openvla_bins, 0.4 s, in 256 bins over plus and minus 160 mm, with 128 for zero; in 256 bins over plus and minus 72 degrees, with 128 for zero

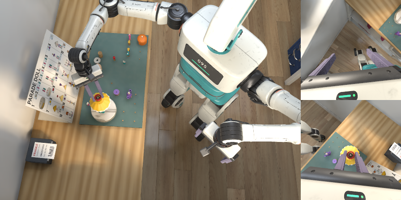R -255 -16 1274, 16 64 75, -89 42 -17, 32. L 237 185 1036, -2 33 94, -69 -69 23, 128. Base. Camera 1436, 2 -33 -94

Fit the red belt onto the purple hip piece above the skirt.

128 132 138 128 128 129 45 128 128 128 128 128 128 255 128 128 128
